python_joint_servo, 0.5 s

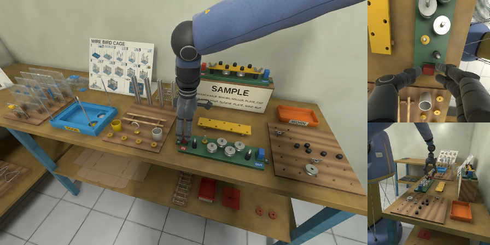R joints 121 1 -111 111 -60 22 12, 581 187 66, -1 0 -100, -99 -14 1, 32, tips 0 -28 177, 15 25 178, -15 27 178. Torso joints 581. Camera 135 29 544, 69 27 -67, 36 -93 0
arm.servo_j([2.105, 0.023, -1.937, 1.933, -1.050, 0.380, 0.204])
arm.gripper.move(0.032)
arm.move_thumb(0.000, -0.028, 0.177)
arm.move_index(0.015, 0.025, 0.178)
arm.move_middle(-0.015, 0.027, 0.178)
torso.move(0.581)

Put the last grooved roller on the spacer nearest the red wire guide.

arm.servo_j([2.175, 0.218, -1.994, 2.081, -1.040, 0.380, -0.054])
arm.gripper.move(0.042)
arm.move_thumb(0.000, -0.033, 0.176)
arm.move_index(0.015, 0.032, 0.178)
arm.move_middle(-0.015, 0.031, 0.178)
